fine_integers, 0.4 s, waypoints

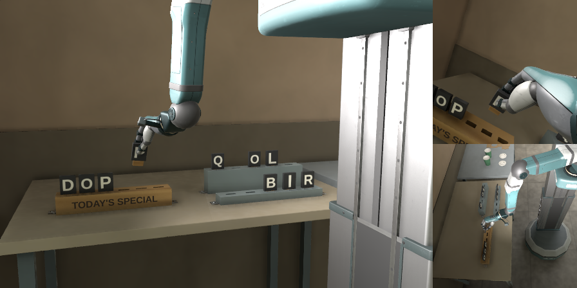R 282 -594 970, 37 -45 -82, -1 -88 47, 5, tips 15 36 124, 21 57 125, 5 56 125. Base. Camera 421 584 1153, -29 -94 -14, -95 30 0
28217,-59391,97043,26029,1098,5040,528,1534,3597,12403,2091,5685,12518,459,5565,12533,0,0,0

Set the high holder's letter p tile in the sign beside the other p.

28143,-59419,97070,26023,1092,5061,0,1629,5103,11871,2038,4852,12222,476,5086,12313,4173,0,2
